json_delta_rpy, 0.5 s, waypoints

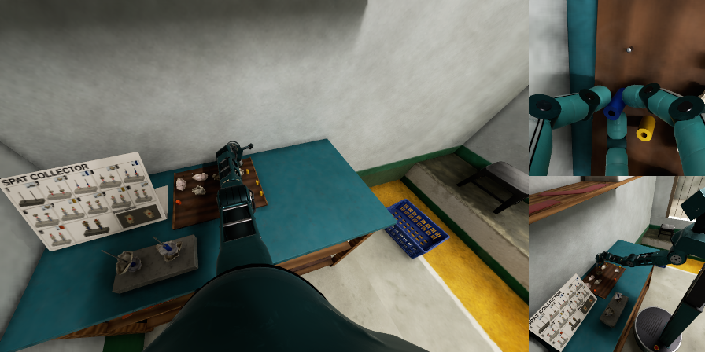R 778 88 36, 37 5 -93, -91 23 -35, 14, tips 0 -15 152, 13 7 153, -14 8 153. Base. Camera 107 -7 706, 64 -6 -77, -10 -100 0

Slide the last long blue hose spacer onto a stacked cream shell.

{"arm": {"position": {"x": -0.4, "y": 0.0, "z": 29.9}, "grip": 0.00, "thumb": {"thumb_x": 0.0, "thumb_y": 15.4, "thumb_z": -7.0}, "index": {"index_x": -20.2, "index_y": -11.7, "index_z": -12.2}, "middle": {"middle_x": 19.2, "middle_y": -11.2, "middle_z": -11.4}}, "base": {"forward": -0.1, "left": 0.0, "turn_left": 0.0}}
